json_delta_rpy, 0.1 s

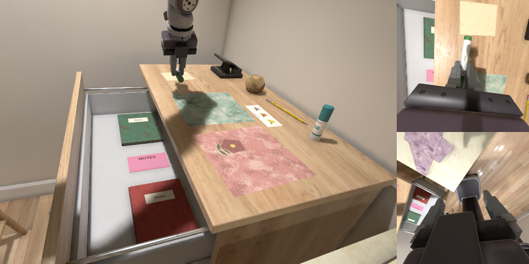R 413 22 1070, 0 0 -100, 0 -100 0, 94. L 108 761 872, -17 31 -93, 76 64 7, 16. Camera 454 117 1111, -30 79 -54, 90 42 11

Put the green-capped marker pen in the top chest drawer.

{"left": {"position": {"x": -13.7, "y": -19.5, "z": 0.0}, "rotation": {"roll": -0.5, "pitch": 0.5, "yaw": 1.0}, "grip": 0.00}}
